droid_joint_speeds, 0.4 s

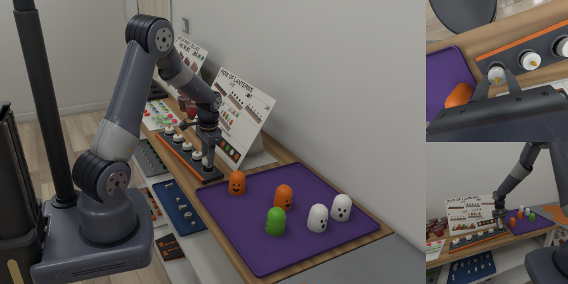R joints -35 36 95 0 49 25, 408 247 70, 0 0 -100, -18 98 0, 37. Torso joints 518. Base. Camera 108 -792 738, 26 84 -48, 96 -28 2

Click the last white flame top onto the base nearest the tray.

[0.01, 0.07, 0.00, 0.00, -0.08, -0.01, 0.75, 0.000, 0.000, 0.000, 0.000]
